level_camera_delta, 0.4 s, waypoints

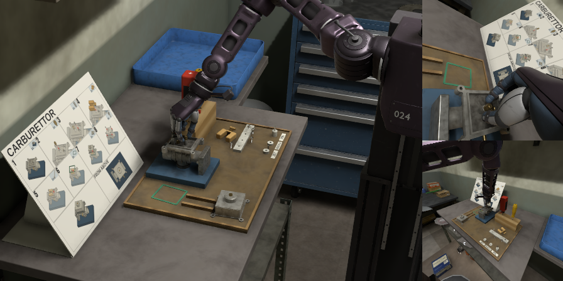R -56 979 1600, -1 100 0, -84 -1 -54, 5, tips 9 27 105, 16 52 106, 6 37 64, -8 34 57, -17 34 51. Base. Camera 2002, 1 53 85, 100 -1 0

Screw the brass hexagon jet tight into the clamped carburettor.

R500499500500490500502t504499500i497501500m500499499r500500499l500499499 B500500500
